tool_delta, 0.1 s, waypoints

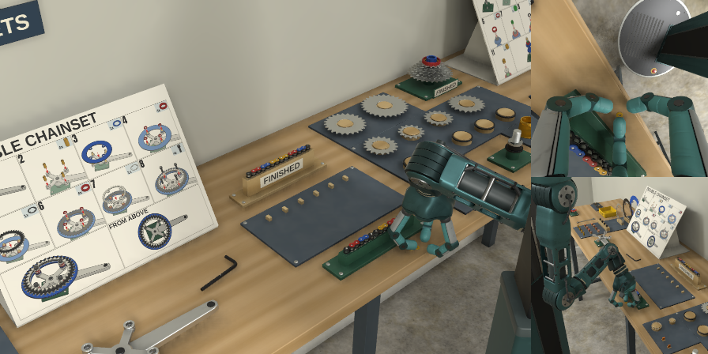R 274 850 1000, -1 100 0, -35 0 -94, 23, tips 0 -19 137, 17 10 136, -17 10 136. Base. Camera 843, -2 56 83, 100 3 0

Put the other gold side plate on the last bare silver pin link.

R522460500501500499499t500500499i499500500m500500501 B500500499
